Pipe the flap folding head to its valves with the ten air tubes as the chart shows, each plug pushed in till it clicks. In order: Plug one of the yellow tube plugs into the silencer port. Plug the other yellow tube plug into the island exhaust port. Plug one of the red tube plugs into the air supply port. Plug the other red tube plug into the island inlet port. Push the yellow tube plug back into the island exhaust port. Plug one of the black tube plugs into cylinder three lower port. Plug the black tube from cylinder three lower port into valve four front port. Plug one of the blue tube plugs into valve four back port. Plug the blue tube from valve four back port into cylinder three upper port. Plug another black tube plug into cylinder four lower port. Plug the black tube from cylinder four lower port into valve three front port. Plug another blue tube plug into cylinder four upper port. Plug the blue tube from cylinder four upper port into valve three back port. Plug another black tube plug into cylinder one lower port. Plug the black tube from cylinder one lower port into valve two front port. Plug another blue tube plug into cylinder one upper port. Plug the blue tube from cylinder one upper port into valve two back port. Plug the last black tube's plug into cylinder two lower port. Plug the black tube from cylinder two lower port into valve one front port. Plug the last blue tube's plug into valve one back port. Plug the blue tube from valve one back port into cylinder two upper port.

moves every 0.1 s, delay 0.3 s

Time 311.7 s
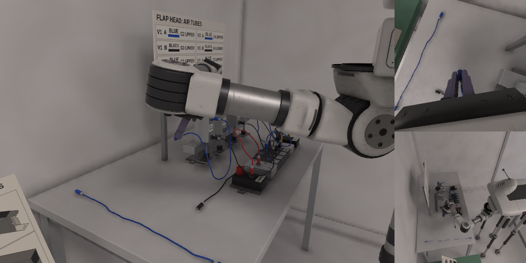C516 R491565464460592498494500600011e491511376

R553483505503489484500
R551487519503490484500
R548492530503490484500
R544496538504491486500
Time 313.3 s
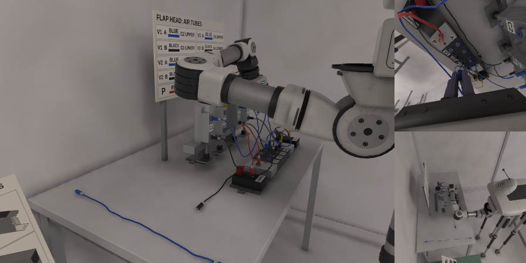C516 R563554509534591521445501583011e501519419

R502550504509492490500
R500543501506495494500
R500535500503498498500
R500526500
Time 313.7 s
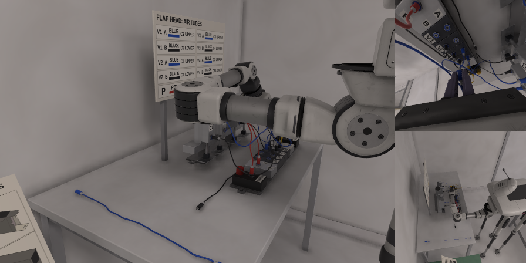C516 R569571517545581539434501575011e498536415

R500519499
R500511499
hold
hold
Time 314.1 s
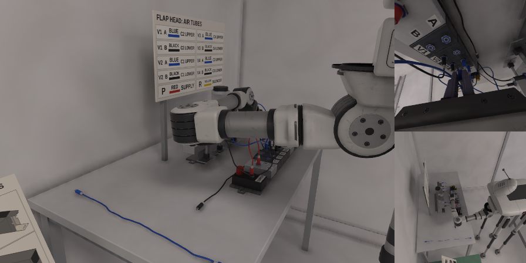C516 R570585517546577543431500573011e497543413

hold
hold
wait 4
R499502500
hold
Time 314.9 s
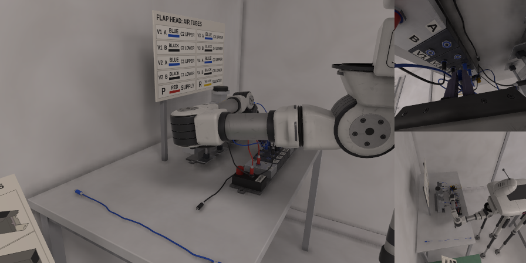C516 R569587517546577543431500573011e497544413

hold
R500501500
R500505500500500499500
R500509500501500498500
R499513499501500498500
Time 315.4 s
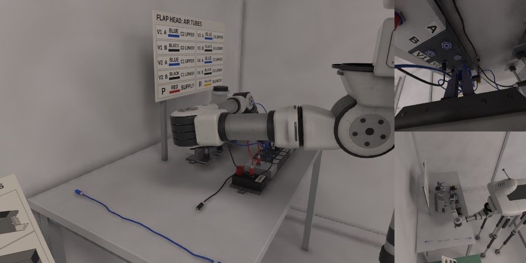C516 R569587517546577543431500573011e497544412

R499514499501500498500
R499512500
R500510500
R500509500
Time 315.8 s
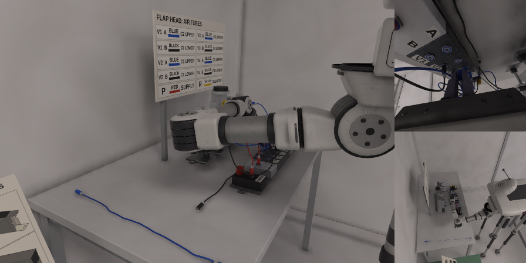C516 R569592517548576544432501573011e497548411

R500507500
hold
R500504500
R500504500
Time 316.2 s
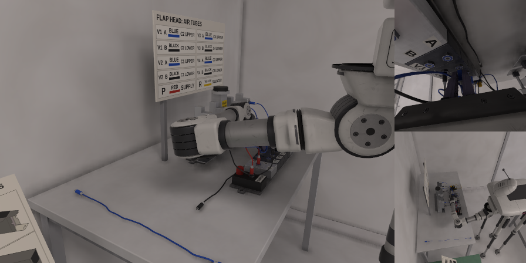C516 R569595517549575544432501573011e498551410

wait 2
R500507500
R500509500
R500511500
R500512500
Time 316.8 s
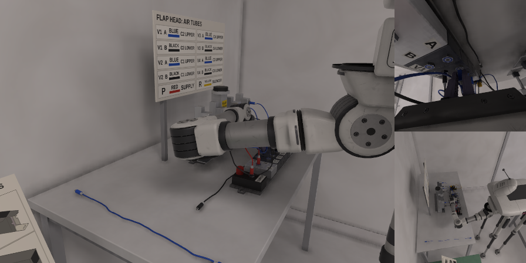C516 R569596517549575545431501573011e498551410

R500510500
R500511500
hold
hold
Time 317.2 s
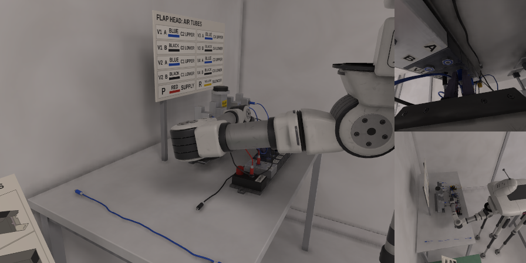C516 R569597517549574546432501573011e498552410

R500508500
R500504500
R500502500
R500501500
hold
R500501500500500500500
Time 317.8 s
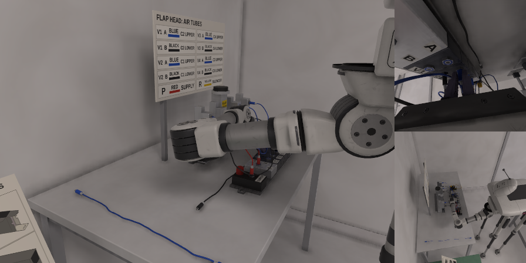C516 R569597517549574545432501573011e498552410

hold
hold
hold
R500502500
R500504500
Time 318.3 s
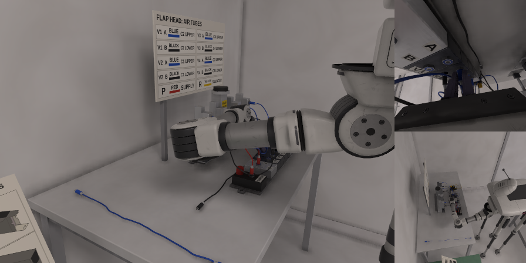C516 R569597517549575545431501573011e498551410

R500508500
R500511500
R500512500
R500513500
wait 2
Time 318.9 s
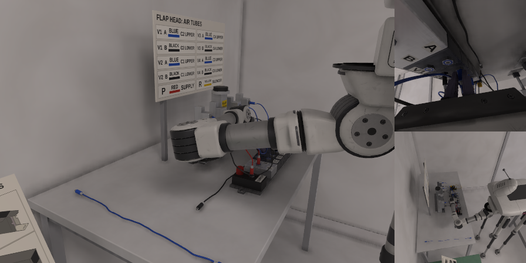C516 R569597517550574546432501573011e498552409

R500509500
R500504500
R500502500
R500500500
hold
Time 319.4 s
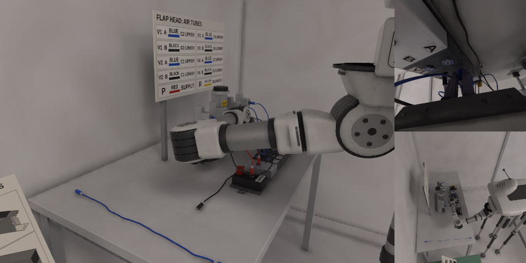C516 R569597517550574546432501573011e498552410

hold
R500500500500500500518
hold
hold
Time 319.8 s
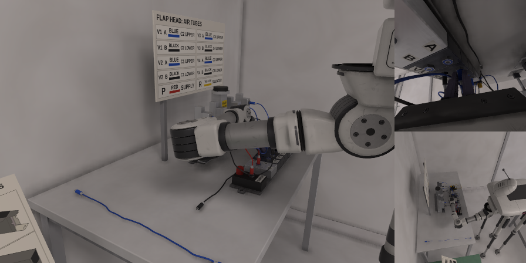C516 R569597517549575545431501573011e498551410

hold
hold
R500501500
hold
hold
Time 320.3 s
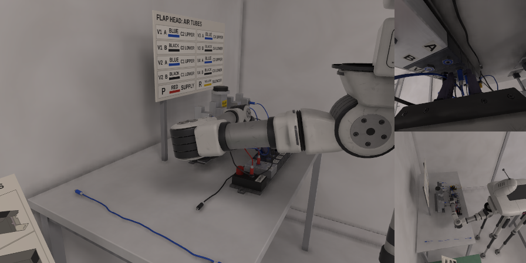C516 R569597517549575545431501573029e498551410

R500500500
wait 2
R497494497499500502500
R494486494497500503500e497489499
R494478493495500506500
R495474494492500509500
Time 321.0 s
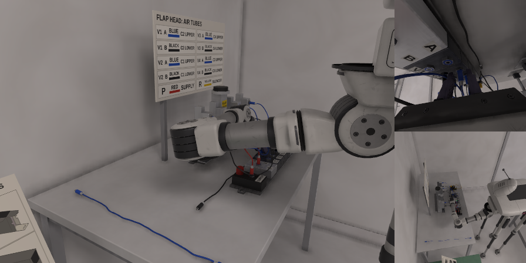C516 R569597517549575545431501573029e498551410

R497471495490500511500
R498469496489500512500
R499469497488500513500
R499470497488500512500
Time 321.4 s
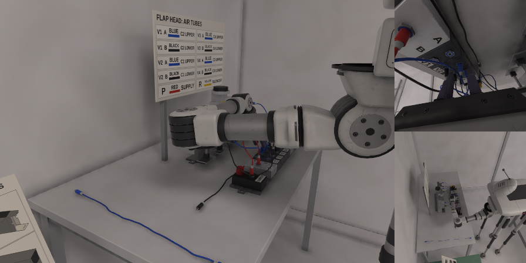C516 R566587514540584537431501573029e497537414

R499474497490501510500
R499480498493501508500
R500489499
hold
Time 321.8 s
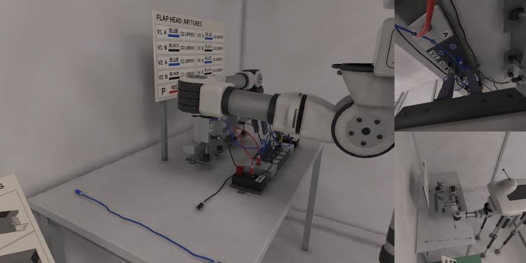C516 R566574512524594522431500572029e503520423

hold
hold
hold
R493490495
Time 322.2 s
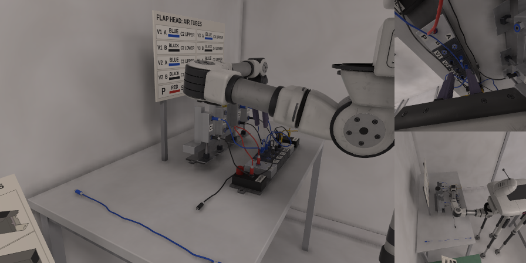C516 R566570512519596518432500573029e505517425

R486478490
R480467485
R475462481
R470464477
R467470475e487492469
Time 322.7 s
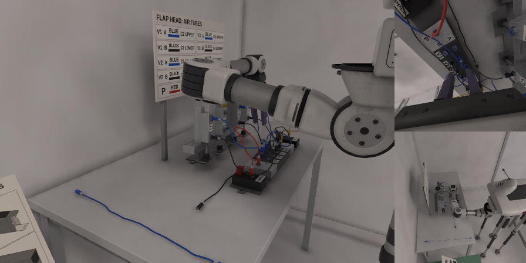C516 R563565510519596518432500573029e503515422

R463478472e486498466
R460486469e486501462
R458494468e487503460
R458499468e488506460
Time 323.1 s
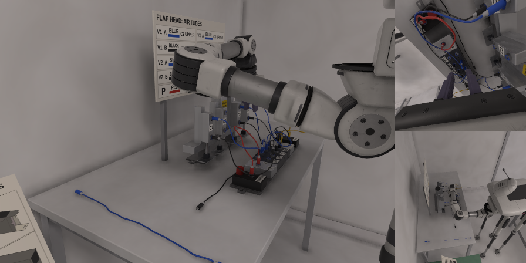C516 R550550500519596519431500573029e498509410

R458503468e490509461
R459506468e492511461
R459510469e494513462
R461514470e496514465
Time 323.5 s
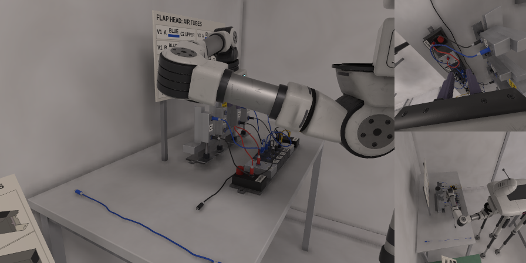C516 R530547485519596518432500573029e491512388

R468515475e497513471
R477512482e499509480
R488507491e500504490
R496502497e500501497
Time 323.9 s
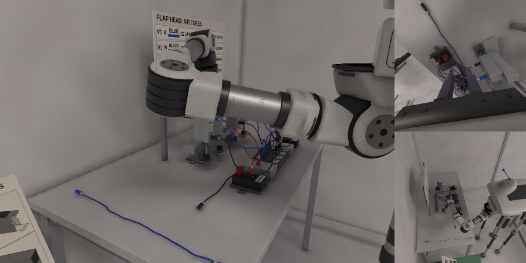C516 R513552472520596518432500573029e489518372

hold
hold
hold
B497497500
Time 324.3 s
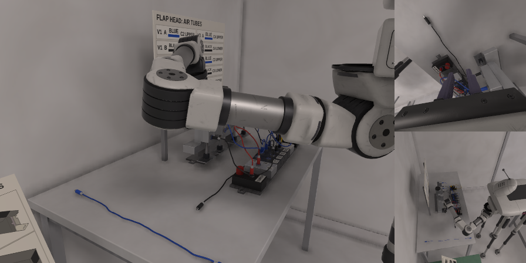C516 R509554468520596518432500573029e489519370

B491490500
B484483500
B478476500
B473470500
B469466500
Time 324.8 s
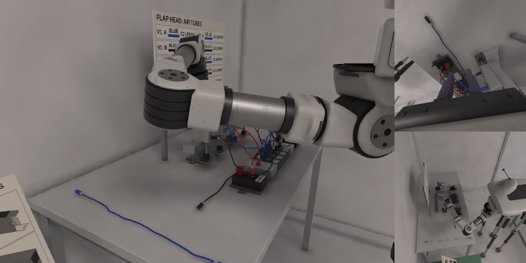C516 R512554469520596518432500573029e494519371

B466463499
B465461499
R500500500 B464460500
B464461500
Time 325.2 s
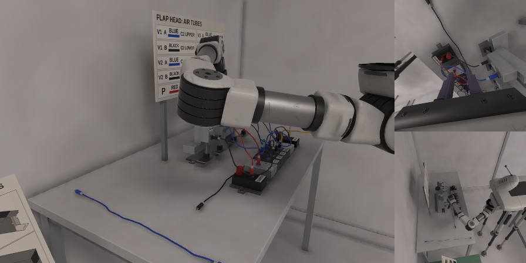C516 R529554475520596518432500573029e513519377

B466462500
B469465500
B473470500
B478476499
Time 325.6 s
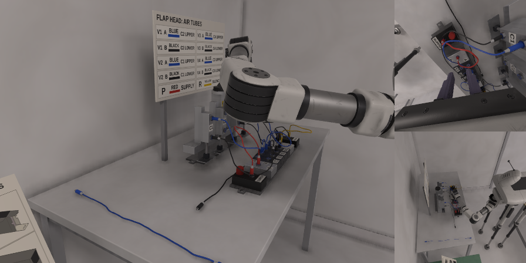C516 R549554481519596518432500573029e529519382

B483482499
B489489500
B496495500
hold
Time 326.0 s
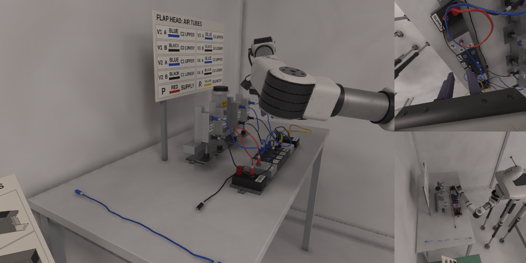C516 R566554487519596518432500573029e547519388

hold
hold
hold
hold
